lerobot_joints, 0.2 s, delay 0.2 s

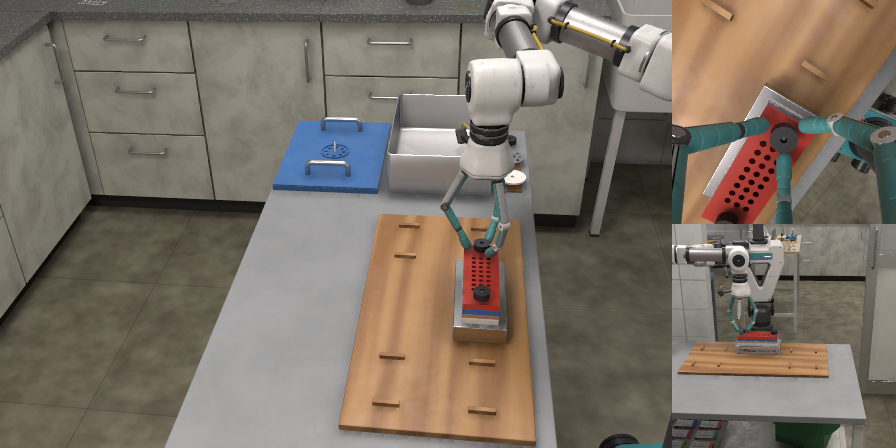R joints 109 43 -92 133 102 -89 -83, 445 -92 102, -1 0 -100, -99 13 1, 33, tips 0 -23 199, 20 11 200, -20 11 199. Torso joints 280. Camera 659 1005 889, 2 -83 -56, -100 0 -4
{"j1.pos": 109.4, "j2.pos": 43.3, "j3.pos": -92.5, "j4.pos": 133.3, "j5.pos": 102.4, "j6.pos": -88.6, "j7.pos": -82.7, "grip.pos": 19, "thumb_x.pos": 0.0, "thumb_y.pos": -23.1, "thumb_z.pos": 199.5, "index_x.pos": 19.5, "index_y.pos": 11.4, "index_z.pos": 199.5, "middle_x.pos": -19.7, "middle_y.pos": 11.4, "middle_z.pos": 199.5, "t1.pos": 279.6}

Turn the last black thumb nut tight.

{"j1.pos": 105.5, "j2.pos": 43.3, "j3.pos": -89.1, "j4.pos": 133.3, "j5.pos": 100.9, "j6.pos": -91.2, "j7.pos": -147.0, "grip.pos": 19, "thumb_x.pos": 0.0, "thumb_y.pos": -23.1, "thumb_z.pos": 199.5, "index_x.pos": 19.1, "index_y.pos": 10.7, "index_z.pos": 199.4, "middle_x.pos": -19.0, "middle_y.pos": 10.9, "middle_z.pos": 199.4, "t1.pos": 282.8}
